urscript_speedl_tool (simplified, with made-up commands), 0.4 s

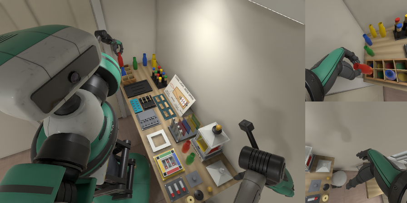R 326 509 105, 0 100 0, 100 0 -3, 96, tips 15 -12 123, 21 106 124, 4 106 125, -13 107 122, -28 104 102. L -262 694 1043, 1 100 0, -60 1 -80, 18, tips 15 -29 124, 24 -61 125, 6 -63 125, -10 -41 57, -22 -41 52. Base. Camera 894, 1 78 62, 100 -1 0

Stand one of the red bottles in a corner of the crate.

right: speedl(in_tool([0.000, 0.000, 0.000, 0.00, 0.00, 0.00]), a=5)
right: rq_move(0)
right: set_thumb([0.000, 0.000, 0.000])
right: set_index([0.000, 0.000, 0.000])
right: set_middle([0.000, 0.000, 0.000])
right: set_ring([0.000, 0.000, 0.000])
right: set_little([0.000, 0.000, 0.000])
left: speedl(in_tool([-0.018, 0.013, 0.005, 0.00, 0.00, 0.00]), a=5)
left: rq_move(248)
left: set_thumb([0.000, 0.000, 0.000])
left: set_index([0.000, 0.000, 0.000])
left: set_middle([0.000, 0.000, 0.000])
left: set_ring([0.000, -0.003, -0.002])
left: set_little([-0.001, -0.003, -0.003])
set_base([0.000, 0.000, 0.000])
